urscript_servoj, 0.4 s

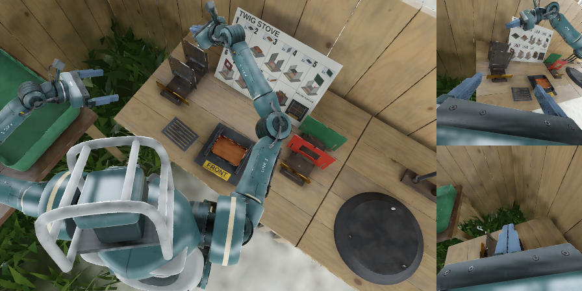R joints 87 18 -71 56 -83 51 -25, 698 -7 256, 48 68 -56, 83 -56 2, 0. L joints 30 87 -16 126 -65 44 -11, 431 229 275, 54 -70 -47, -74 -66 14, 110. Torso joints 357. Base. Camera 7 -187 1122, 31 4 -95, 15 -99 1
servoj([1.5266, 0.3083, -1.2335, 0.9722, -1.4429, 0.8914, -0.4411]) # right
rq_move(254) # right
servoj([0.5280, 1.5113, -0.2721, 2.2000, -1.1393, 0.7708, -0.1954]) # left
rq_move(0) # left
set_torso([0.357])
set_base([0.000, 0.000, 0.0000])

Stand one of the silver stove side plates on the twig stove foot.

servoj([1.4338, 0.2837, -1.1725, 0.8523, -1.3349, 0.9498, -0.7214]) # right
rq_move(176) # right
servoj([0.5268, 1.5139, -0.2719, 2.2008, -1.1372, 0.7683, -0.1970]) # left
